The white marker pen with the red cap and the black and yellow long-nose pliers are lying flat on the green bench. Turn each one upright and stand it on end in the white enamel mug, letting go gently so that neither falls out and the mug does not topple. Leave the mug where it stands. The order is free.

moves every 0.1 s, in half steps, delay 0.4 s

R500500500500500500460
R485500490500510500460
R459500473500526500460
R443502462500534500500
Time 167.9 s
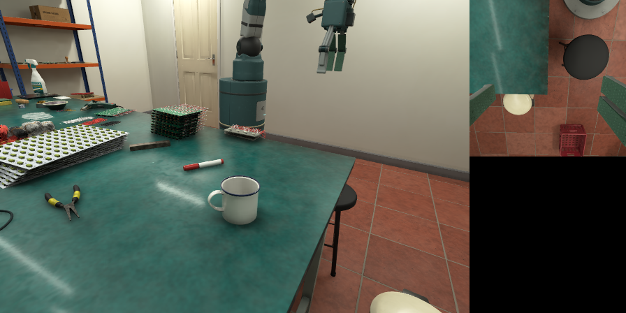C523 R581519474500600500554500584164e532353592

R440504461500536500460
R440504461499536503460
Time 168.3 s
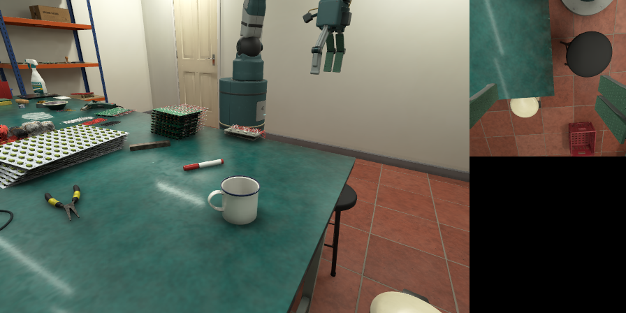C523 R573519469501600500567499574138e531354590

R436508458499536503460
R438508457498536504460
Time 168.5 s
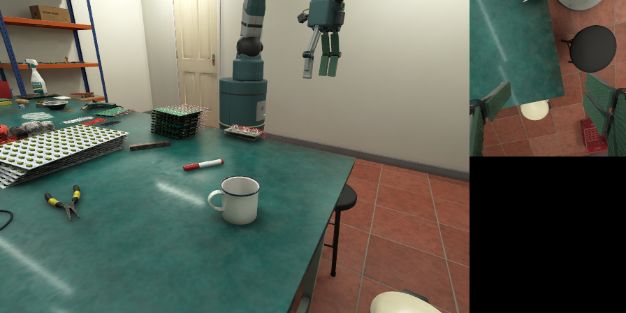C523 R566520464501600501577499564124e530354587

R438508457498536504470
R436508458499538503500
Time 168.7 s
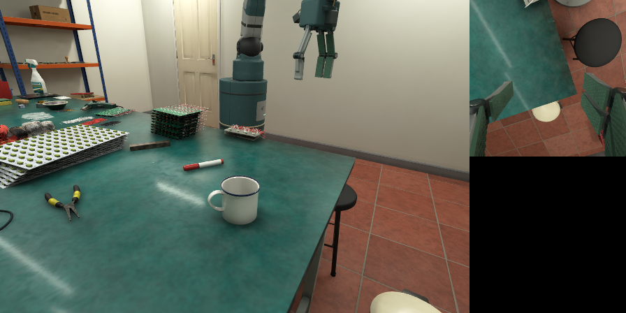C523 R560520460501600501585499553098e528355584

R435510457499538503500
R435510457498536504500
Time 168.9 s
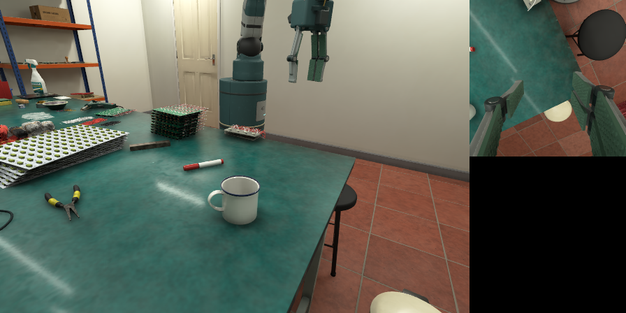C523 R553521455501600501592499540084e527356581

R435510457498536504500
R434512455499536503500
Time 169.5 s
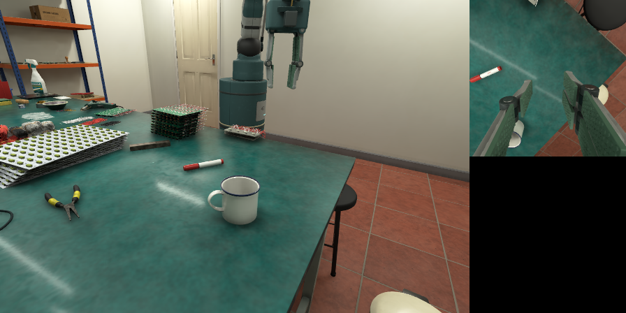C523 R531524441501600501600499498054e522360569

R433514453498536501500
R432514454499536503500
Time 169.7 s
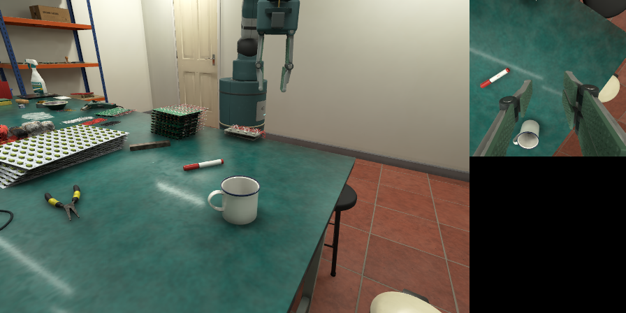C523 R523526436501600501599499484054e520362565

R432516454499536503500
R431518453498536504500
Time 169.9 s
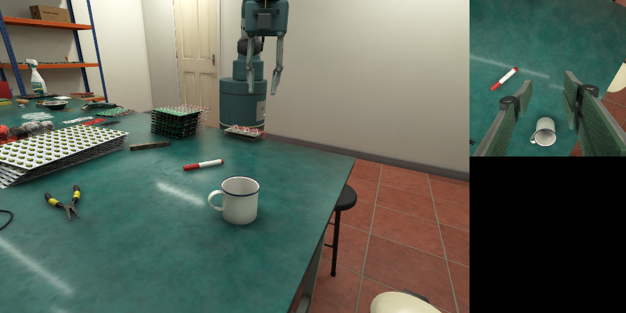C523 R516528431501600501595499470054e517364561

R431518453498536504500
R431518453499536503500
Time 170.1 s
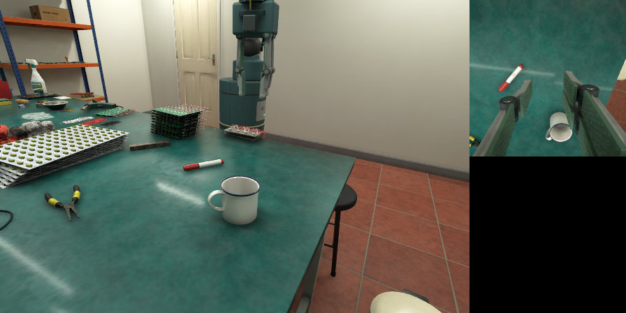C523 R508529426501600501590499457054e514367556

R429518454498536501500
R429520454497536502500
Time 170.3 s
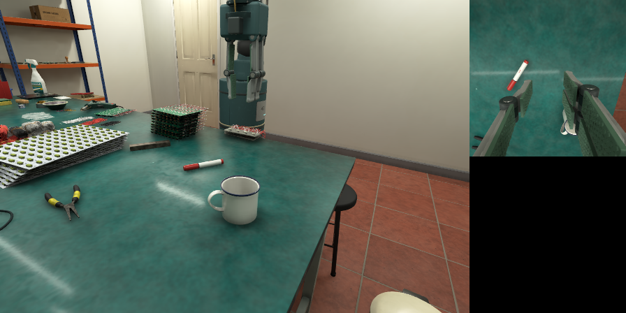C523 R500531421501600501583500445054e512369551

R429520454498536504500
R430520451499536503500
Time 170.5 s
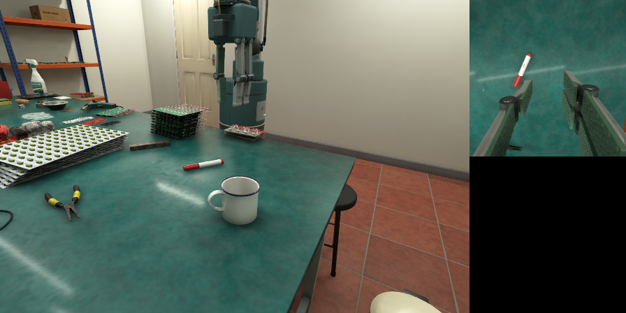C523 R493533416501600501575500433054e508373546

R430520451498536501500
R428522452498536501500
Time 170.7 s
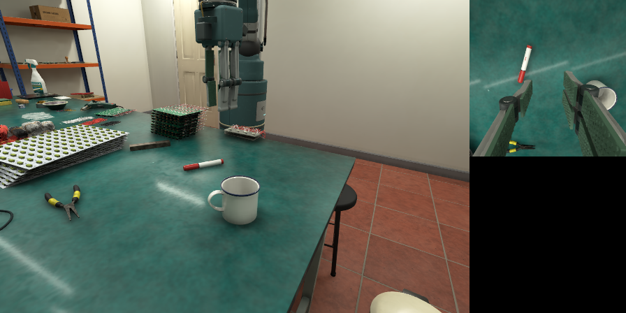C523 R484535411501600501564500424054e505376542

R428524452498536504500
R428524452498536504500
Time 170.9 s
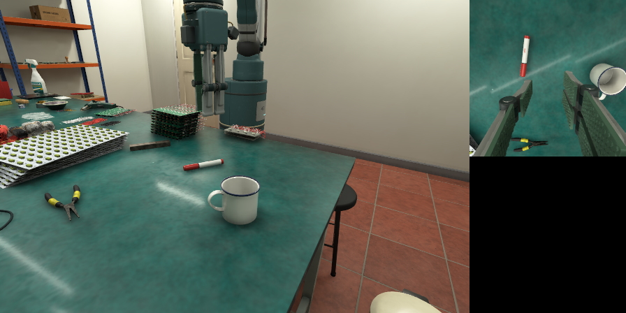C523 R477537405501600501553500415054e501380537

R431524453497536502500
R428526452498536501500
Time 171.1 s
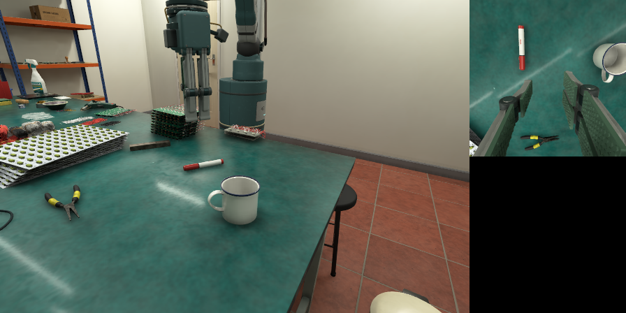C523 R469540400501600501540500409054e497385532

R430526451498536501500
R430528451498536504500
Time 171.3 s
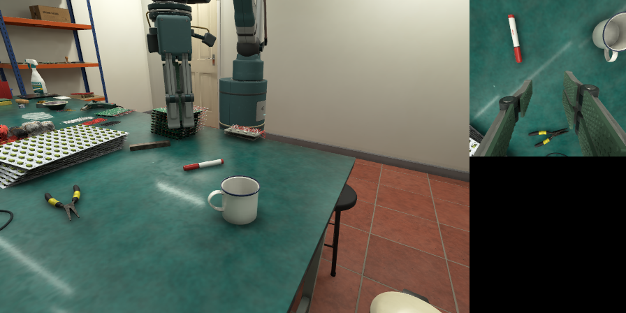C523 R460542395501600501527501404054e493389527

R428530452498536504500
R430530451497536502500
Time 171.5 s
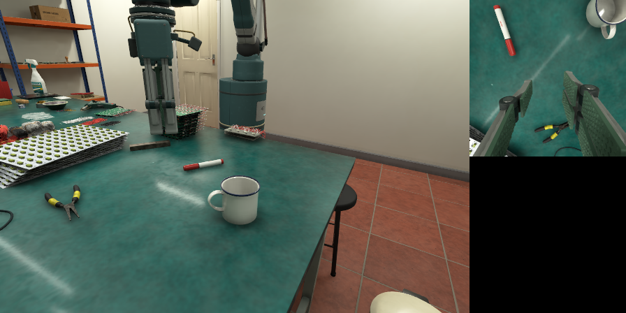C523 R452545389501600501513501401054e489395523

R429530454497536502500
R433532453497536502500
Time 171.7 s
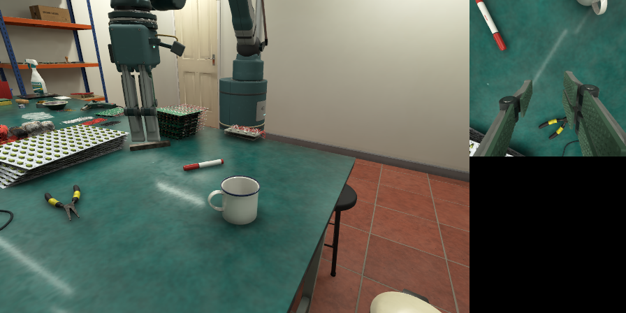C523 R444548384501600501499501400054e485401518

R433536453497536502500
R434536455498536504500
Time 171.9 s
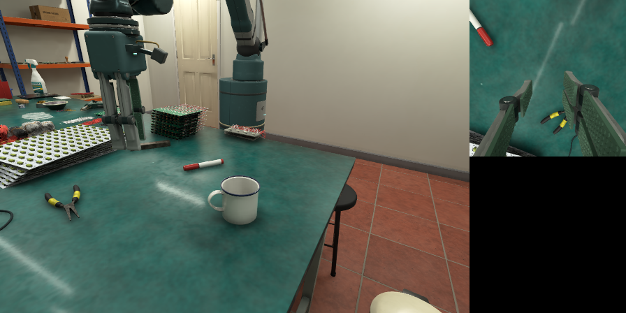C523 R436552379501600501485501401054e481408514

R440538456498536504500
R444542459497536502500
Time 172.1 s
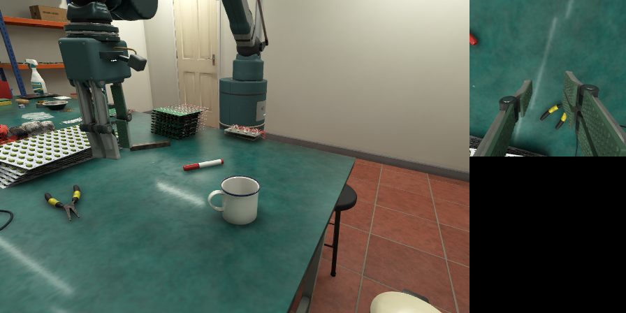C523 R429555374501600501471501404054e477415510

R444546463497536502500
R456548468497536502500
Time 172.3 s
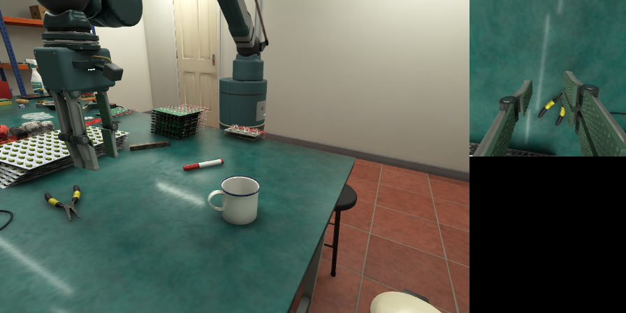C523 R421559369501600501458502409054e473423506

R470554476497536502500
R482542485497526502500
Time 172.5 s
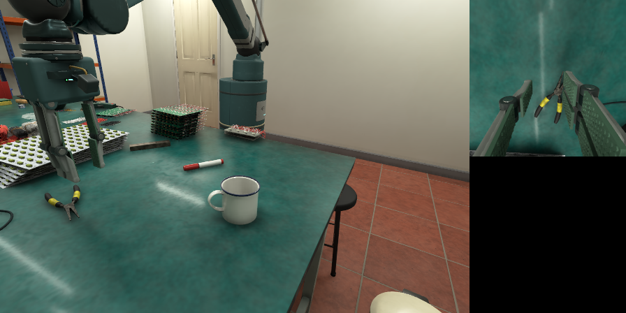C523 R414564364501600501445502416054e469432502

hold
hold
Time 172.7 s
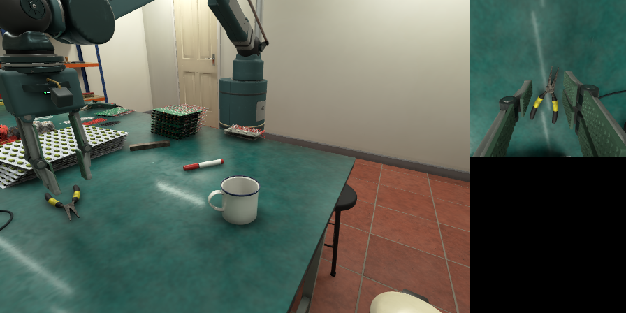C523 R409569361501600501434502425054e466440500

hold
R501504502
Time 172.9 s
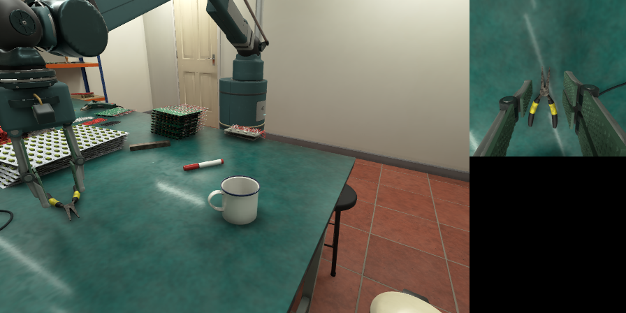C523 R407574359501600501426501433054e464446498

R505522509
R506542515
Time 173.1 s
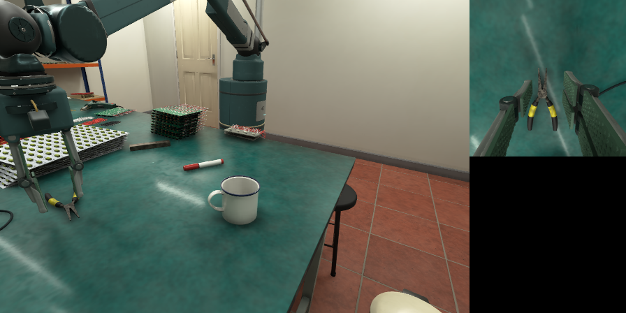C523 R406574359500600500425500433054e465445498

R507544512
R504536507
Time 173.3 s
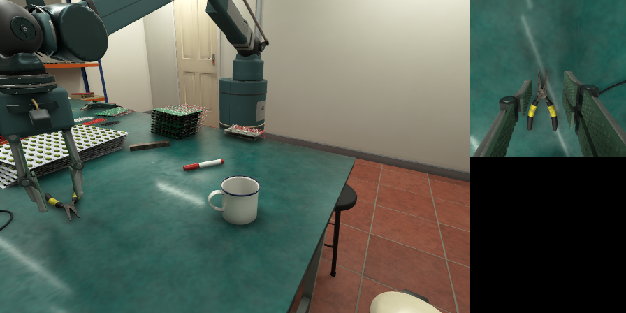C523 R407575359500600500426500433054e465445498

R502528503
R500520500
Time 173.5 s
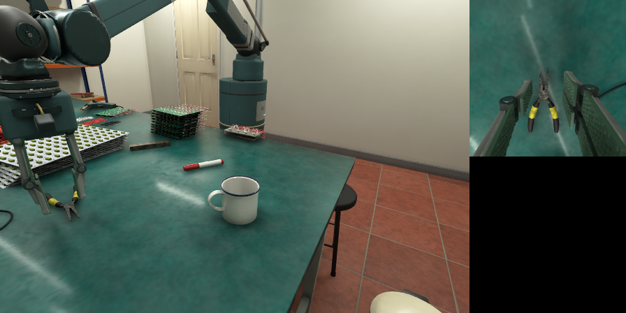C523 R407579361500600499426499433054e465445498

R500508500
R500502500
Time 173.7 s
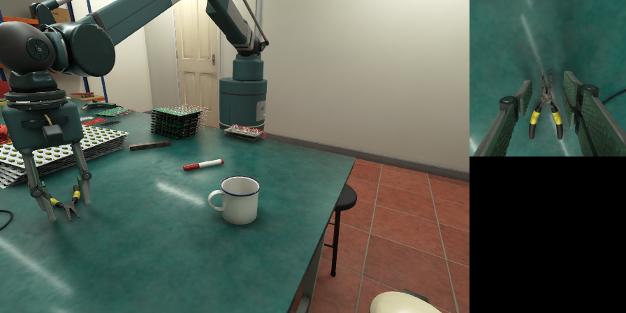C523 R408583361500600499426499433054e465446498

hold
hold
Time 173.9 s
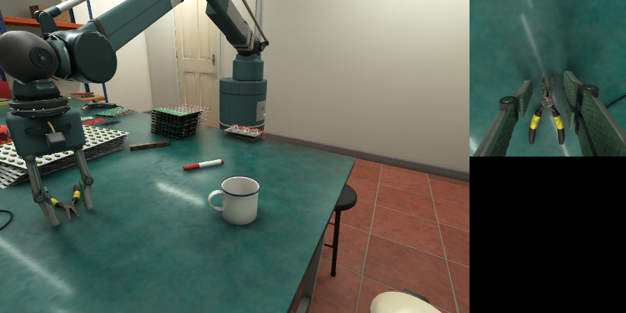C523 R408586362500600499426500433054e464448497

R500500500500500500460
R500500500500500500460
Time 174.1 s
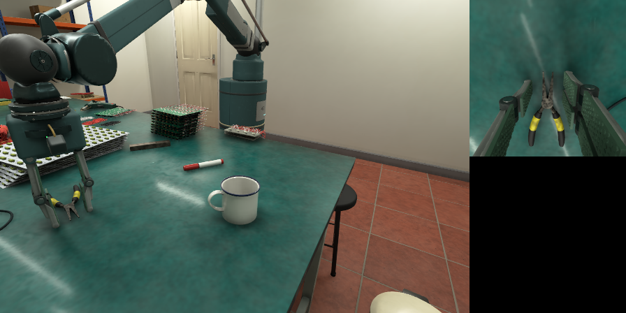C523 R408586362500600500426500433054e464448497

R500500500500500500460
hold
R500500500500500500460
R500500500500500500479
